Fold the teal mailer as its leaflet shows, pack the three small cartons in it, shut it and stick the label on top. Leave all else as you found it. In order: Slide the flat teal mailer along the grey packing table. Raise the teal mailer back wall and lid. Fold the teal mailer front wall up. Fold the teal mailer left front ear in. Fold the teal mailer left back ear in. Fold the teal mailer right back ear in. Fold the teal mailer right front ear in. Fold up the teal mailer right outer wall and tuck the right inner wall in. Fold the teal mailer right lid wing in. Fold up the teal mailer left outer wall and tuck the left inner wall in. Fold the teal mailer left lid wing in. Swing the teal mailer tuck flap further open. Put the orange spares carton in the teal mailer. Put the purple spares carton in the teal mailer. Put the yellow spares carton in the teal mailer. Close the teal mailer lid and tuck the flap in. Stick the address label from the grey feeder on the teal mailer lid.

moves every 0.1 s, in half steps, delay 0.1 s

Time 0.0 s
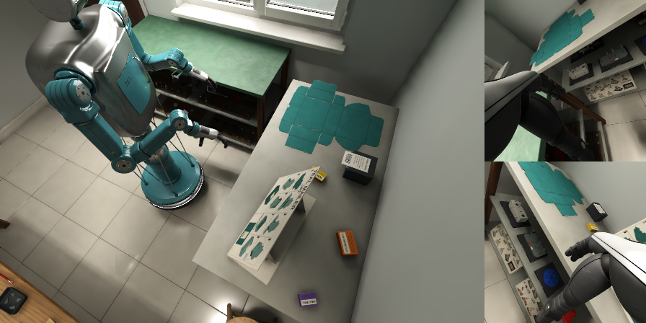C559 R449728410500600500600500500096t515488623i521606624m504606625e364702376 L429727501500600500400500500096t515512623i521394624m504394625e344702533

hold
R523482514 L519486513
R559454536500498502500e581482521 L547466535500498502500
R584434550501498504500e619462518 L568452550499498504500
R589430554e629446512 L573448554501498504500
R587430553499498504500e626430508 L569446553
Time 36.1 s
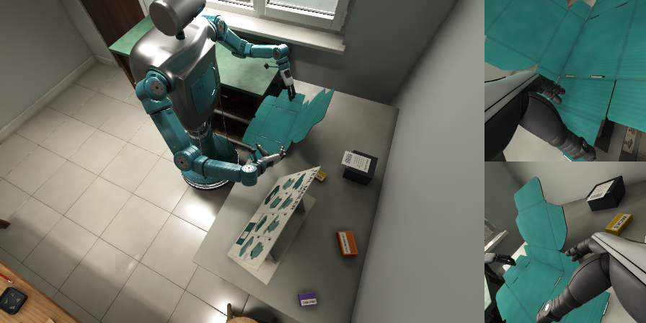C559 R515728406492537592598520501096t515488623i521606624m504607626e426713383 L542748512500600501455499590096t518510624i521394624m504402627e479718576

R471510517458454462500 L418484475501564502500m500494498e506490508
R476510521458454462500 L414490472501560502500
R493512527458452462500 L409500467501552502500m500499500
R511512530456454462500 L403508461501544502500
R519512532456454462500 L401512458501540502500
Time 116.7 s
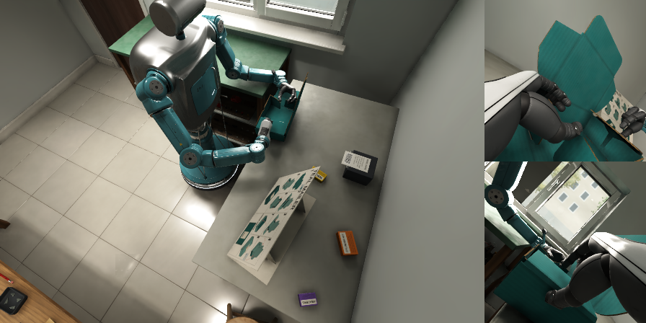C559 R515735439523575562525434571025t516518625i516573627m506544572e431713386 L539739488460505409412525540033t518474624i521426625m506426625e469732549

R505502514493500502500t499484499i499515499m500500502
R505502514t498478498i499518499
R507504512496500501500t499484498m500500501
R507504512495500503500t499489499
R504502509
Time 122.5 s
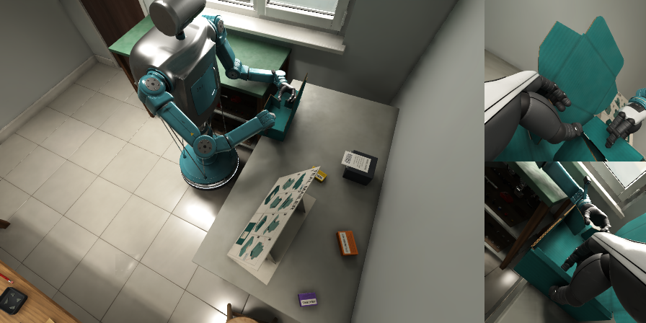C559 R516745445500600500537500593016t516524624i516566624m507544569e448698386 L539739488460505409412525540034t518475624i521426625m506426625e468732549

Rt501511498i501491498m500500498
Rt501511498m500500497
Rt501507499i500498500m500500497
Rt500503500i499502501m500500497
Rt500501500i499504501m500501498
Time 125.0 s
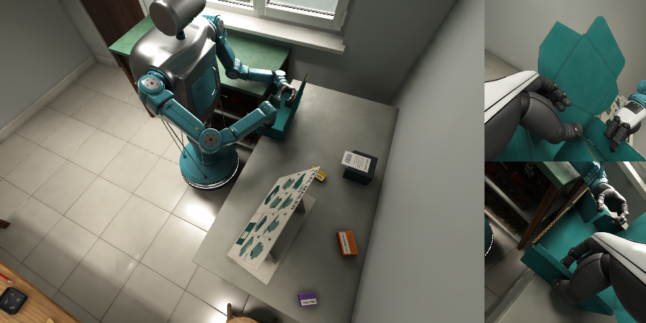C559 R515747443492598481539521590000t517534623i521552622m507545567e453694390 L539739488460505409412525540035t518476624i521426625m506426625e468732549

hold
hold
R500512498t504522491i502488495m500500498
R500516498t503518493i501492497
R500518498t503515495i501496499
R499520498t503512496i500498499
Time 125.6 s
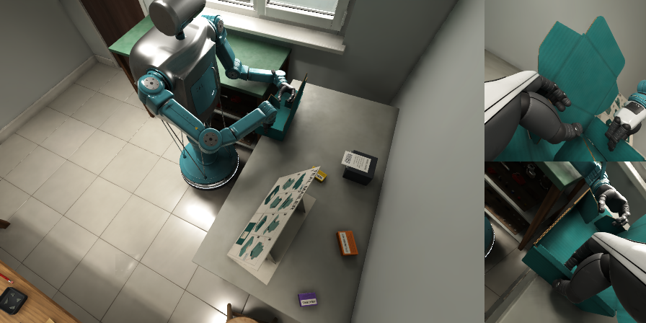C559 R514747444492598480539521590000t516534623i517552622m507546563e453694390 L539739488460505409412525540035t518476624i521426625m506426625e469732549

R499522498t503511497i500499500
R499524498t502510497i499500500
Rt502509498i500501501
Rt501509498
Ri499501501
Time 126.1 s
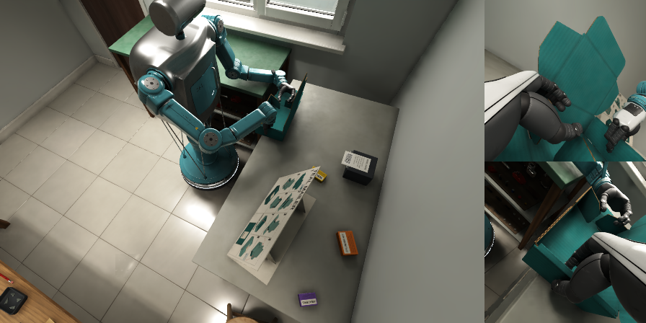C559 R515748444492598480538522590002t517533623i517554623m507546560e453694390 L539739488460505409412525540035t518476624i521426625m506426625e468732549

R499516498
Rt501509497
hold
hold
R499518498t501508498
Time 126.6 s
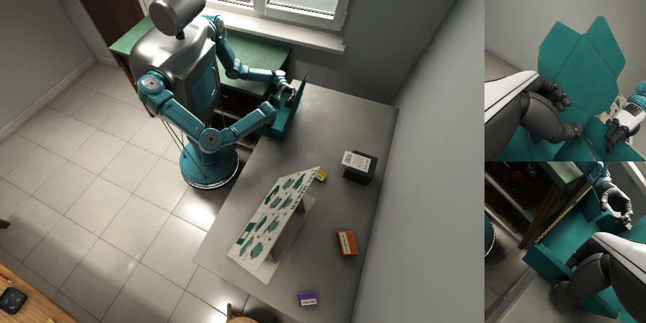C559 R515748444492598480538522590003t517532623i516555623m507546560e453694391 L539739488460505409412525540035t518476624i521426625m506426625e468732549

R499520498t502514495i501494497m500499503
R499520498t500517495i502489495
R499522496t500520494i502487495
Ri502490496
R497520495i502490496
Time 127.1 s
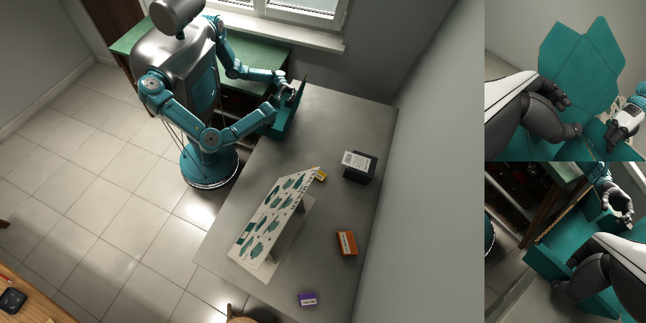C559 R515749444492598479538522590001t517532623i517551622m507546560e454695391 L539739488460505409412525540035t518476624i521426625m506426625e468732549

hold
Rt501520493
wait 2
Rt500510497i500495498m500500501
R496518493t500499500i500499500
Ri500501500
Rt500499500
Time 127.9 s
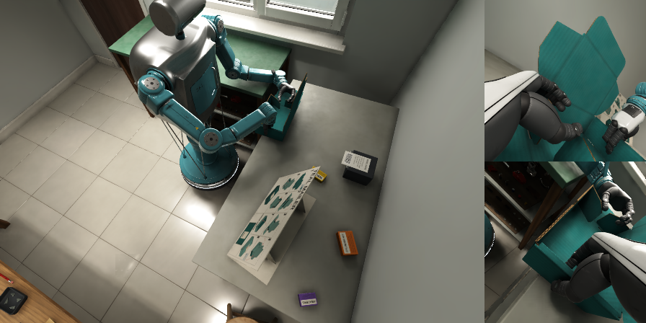C559 R515750444492598480538522590002t516531624i517551622m507546562e453695391 L539739489460505409412525540035t518476624i521426625m506426625e468732549

hold
Ri500501500
hold
hold
Rm500498501
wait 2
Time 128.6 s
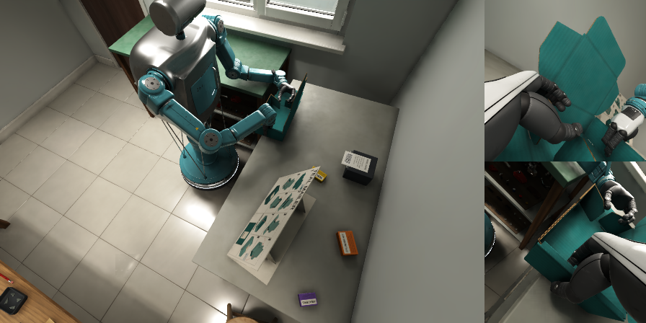C559 R514751444492598480538522590005t516530624i517554622m507546562e453696391 L539739489460505409412525540035t518476624i521426625m506426625e468732549

hold
R501504496t500495500i500506501m500498502
R502504499t500494500i499512502m500497507
R502502500t499495501i498513503
R503500503t499498501m499498510
R503498503t499500500m499500506
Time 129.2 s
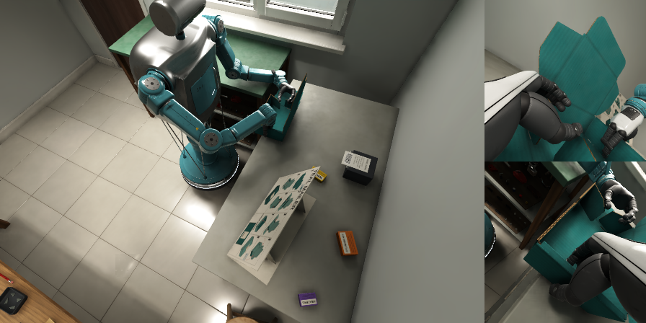C559 R514751444491598480538522590014t516525624i516564624m507543568e453696391 L539739488460505409412525540035t518476624i521426625m506426625e468732549

hold
Rt500501500m500501501
hold
hold
R500476500
R500452500502500499500
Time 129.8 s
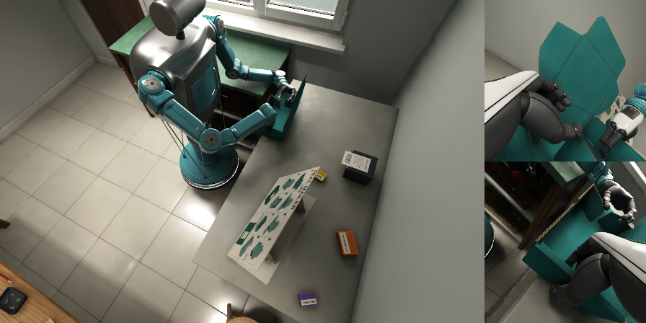C559 R514750444491598480538521590015t515525625i515568626m506543574e453696391 L539739488460505409412525540035t518476624i521426625m506426625e468732549

R495438497517502492500
R488436491532502488500
R486442484541500484500
R491456479541500484500
R493482471533500486500e447518464
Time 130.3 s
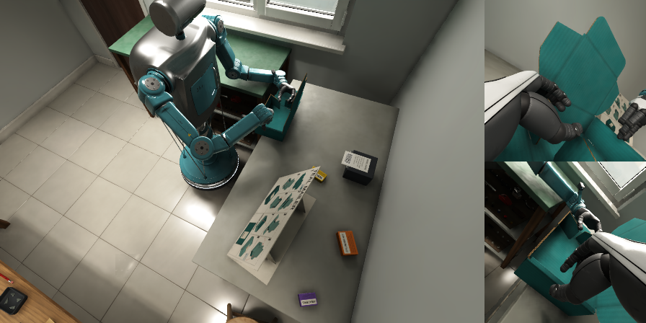C559 R512734443502600504540496592015t515525625i515568626m506543574e446695382 L539739488460505409412525540034t518476624i521426625m506426625e468732549

R492504467523500489500
R494518476514500495500
R498522491
R502524500
R501524502
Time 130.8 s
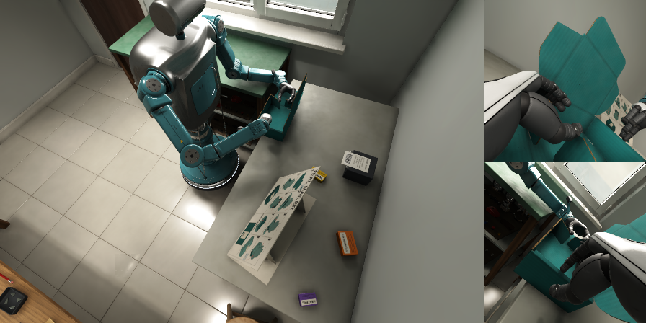C559 R511736438508598519539479590015t515525625i515568626m506543574e436700377 L539739488460505409412525540034t518476624i521426625m506426625e468732549

R500518500
hold
Ri500501500
hold
hold
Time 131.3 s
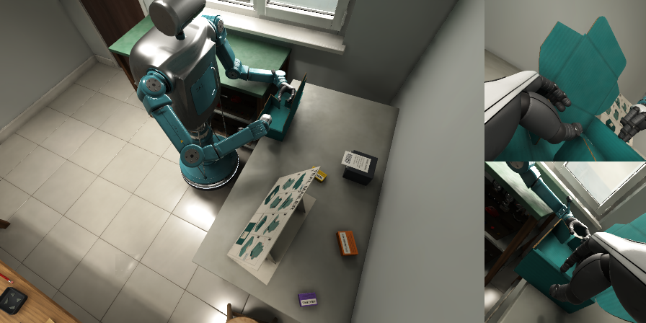C559 R512737438509598520539478589015t515525625i515568625m506543574e436701377 L539739488460505409412525540034t518475624i521426625m506426625e468732549

Ri499501501
L502506500
L500494500t497506500i500499500m499498500
L500480500
L502460500t499511500i500493500m499493500
L502448500502502499500t500514500i500487500m499488500
L497454503517508484500t500517500i500483500m500484500
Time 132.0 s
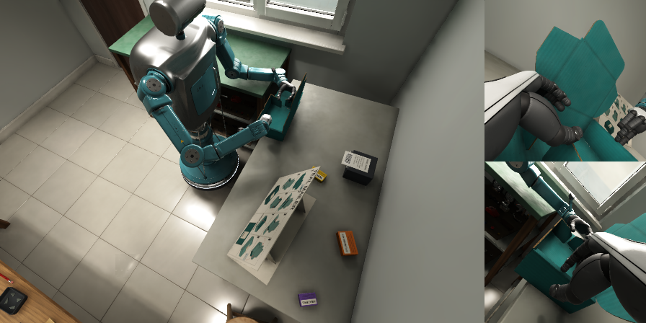C559 R512737438509598520539478589016t515525625i515569625m506543574e436701377 L539735489460505409412524540043t515482624i521424625m505424625e467732550

Ri500499500 L493466504533512467500t500518500i500483500m500482500
L490472506541514459500t500518500i500483500m500482501
L490472508543516459500t500515499i500487499m500485500
L488474505543516459500i500492499
R498510500t500498500i500501501 L488476505541516459500
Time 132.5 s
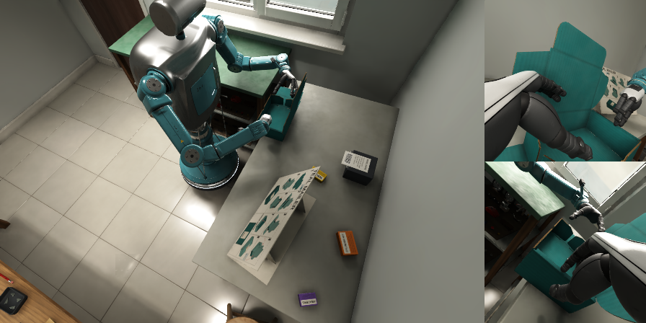C559 R512737438509598520539478589016t515525625i515569625m506543574e436701377 L537726490457542420425532557096t515509624i521397625m504397626e473728561

R498498500 L489482503541516459500
R498484493t500497500i501503501 L494490500541516459500
R488476460498506501500t500493500i501509500 L496496499541516459500
R478474424500512500500t500488500i500513499 L496502499541516459500
R483480405505516497500t500484500i500516499 L494504499543516459500
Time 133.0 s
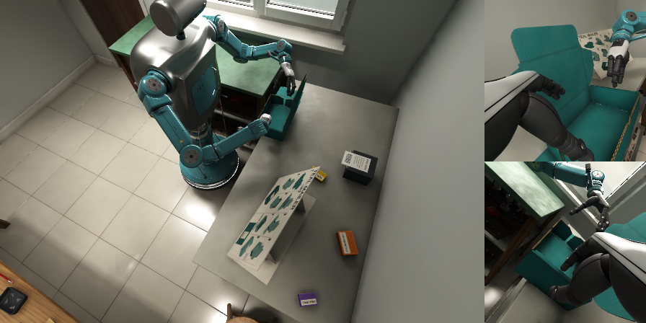C559 R511734435508598518541480589021t515522625i516572626m506543574e435699375 L535724492472582451447530580096t515512623i521394624m504394625e481721570

R497490406512520495500t500482500i499516500 L495506497543516461500
R525504411522524487500t500482500i500517500 L496508491539512462500
R548514417527526482500t500484499i500516498 L493514480535506468500
R561514431520520487500t500486498i500512498 L490524450525492484500e516514453
R566506451 L490538425513478497500t500496501i500504501m500503500
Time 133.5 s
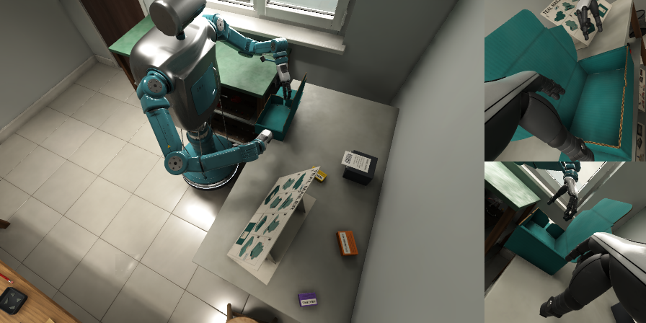C559 R514732411521593530554463576060t515496625i515599625m506543574e423700370 L534727491501599487465512593096t515512623i521394624m504394625e490714571

R567500482 L499562438510478502500m500504500
R560500507 L510586468511484505500i500503501m500504500
R542500531e541490519 L511600488507492504500
R522500543 L507598496505496503500
R507500529 L502576499
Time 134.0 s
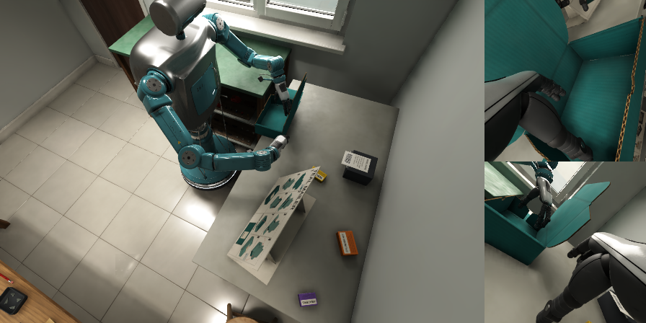C559 R529733408524591532556459572072t515487623i515606624m506543574e436699376 L535745480501600499452501588096t515508624i521398625m504398625e488721559

R497500512 L502548500
R476500512498502501500 L500528502
R458502520497504503500
R448504526495506505500 Lm499497501
R449502530494508507500i501500500 Lt500498501m499496502
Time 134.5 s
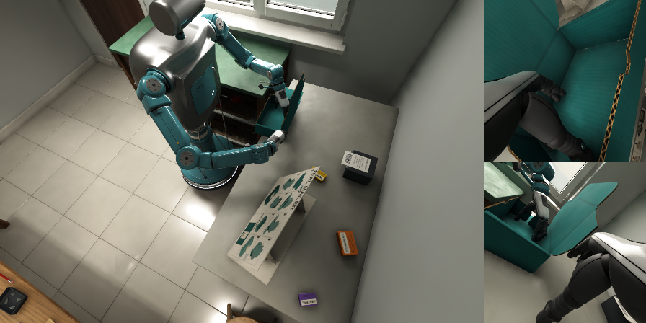C559 R525733414524592530558461572072t515487623i515606624m506543574e432700374 L536754479502600498451502587096t515510623i521398625m505401624e485723558

R455502538492510508500 Lm499495502
R463498546489516510500 Lt500497501m499494502
R476492554489522512500
R493484560491528512500i503501500 Lm499493502
R514478559494536509500i504502500 Lm499492501
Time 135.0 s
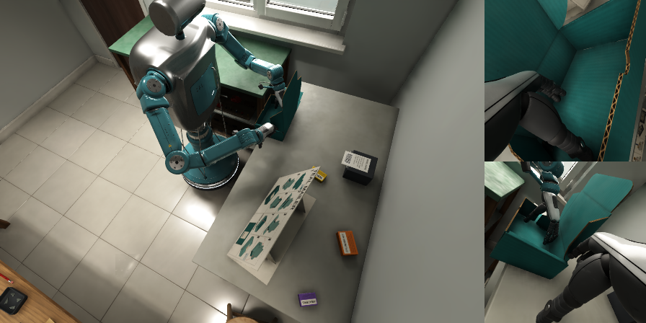C559 R514733424520596519570472565071t515487623i513604624m506543574e424699369 L536754479502600498451503587095t515509624i521398625m504401625e485723559

R530478553496540507500 Lt501497501
R543484548497542503500i503504499 Lm499491501
R553494544497544503500i502506498 Lt501497501
R557506537500544502500i502507497 Lm498491500
R555514528500538500500 Lm498490500
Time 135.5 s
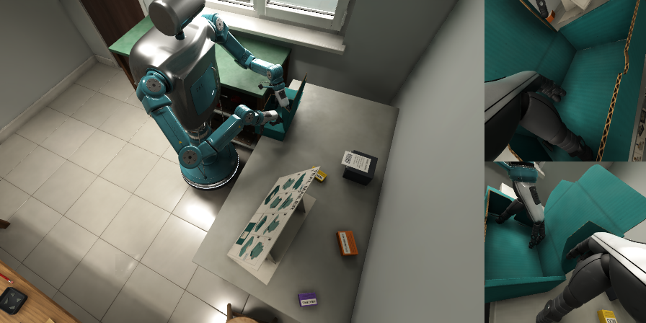C559 R521728437519598508591479536070t515487623i516601625m506543574e435703379 L535753479503600498451503587094t515508624i521398625m504400626e485723559

R535512515500524500500i501507497
R517506504
Ri499504498
R507504498i498502499 Lt499500500
Ri498500500 Lm500492499
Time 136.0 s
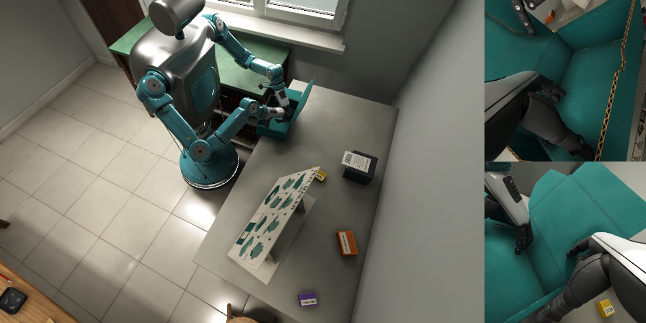C559 R527730441521598505596479519071t515487623i517604623m506543574e441706388 L536753479502600498451503587094t516507625i521398625m503398626e485723558

Ri498497502 Lt499501500m501492499
Ri498495502
Lm501495500
Ri498497500 Lm501496500
Ri499499500 Lt498502499
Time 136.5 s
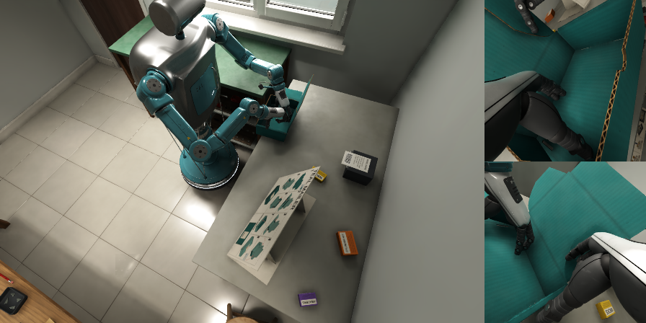C559 R528730441521598504596479519068t515487623i516597626m506543574e441706388 L536754479502600499451502587096t516507625i521398625m504395625e485723558

Lm501497500
Lm501498501
hold
Lm501499501
Lm501499501
Lm501500501
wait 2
Lt497500499m501501501
hold
Lm501502501
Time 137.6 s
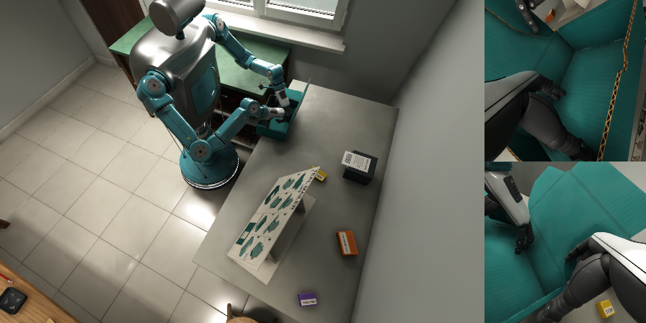C559 R528730441520598504596479519067t515487623i515596626m506543574e441706388 L536754479502600499450502587096t516509623i521398625m504396625e485723558

Lt497499500
Lt497497500
Lt497495501m501503502
Ri500502500 Lt497493501
Lt497493502m502504502
Lm502505502
Ri500502499
Ri500503499 Lt497494500
Lt497495500m501506501
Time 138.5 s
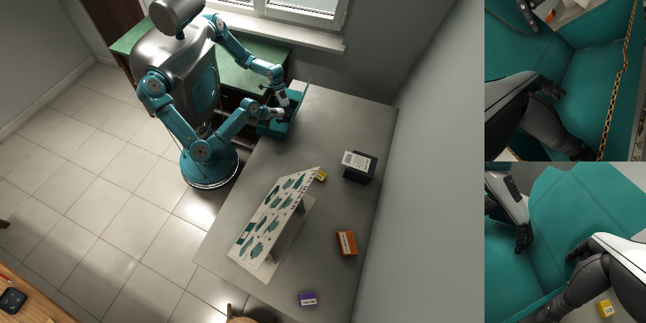C559 R528730441520598504596479519067t515487623i516595626m506543574e441706388 L536754479502600498450502587096t516509624i521398625m504395625e485723558

Ri500504499
Lm501507501
Lt496494501m501508502
hold
Lm501509502
Ri499503499
Ri499502499 Lm502509502
Lm502510502
hold
Ri500500501
Lm501511502
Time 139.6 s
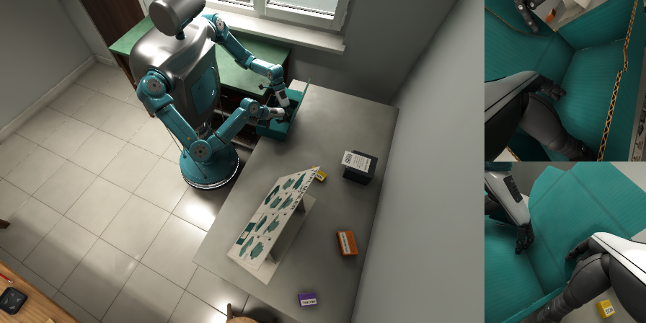C559 R528730441520598504596479519067t515487623i515596625m506543574e441706388 L536754479502600498450502587096t516510623i521398625m504396625e485723558

Lt496493501
Ri500501499
Ri499502499 Lt495493501m502512502
Ri499503499
Ri499504499
